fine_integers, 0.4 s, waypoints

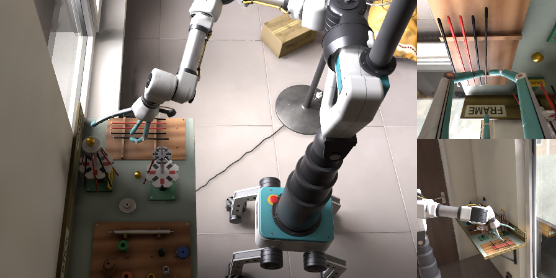R 634 -55 43, 36 2 -93, 41 89 18, 88, tips 0 -13 199, 12 6 200, -108 63 186. Base. Camera 421 857 1493, -3 -53 -84, -100 -5 6
63434,-5544,4328,6371,27112,1476,8823,0,-1318,19941,1173,637,19962,-10812,6277,18578,0,0,0

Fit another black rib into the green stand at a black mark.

63492,-5580,3282,6276,27182,1501,8816,0,-1269,19907,1144,705,19926,-10820,6286,18570,63,0,3
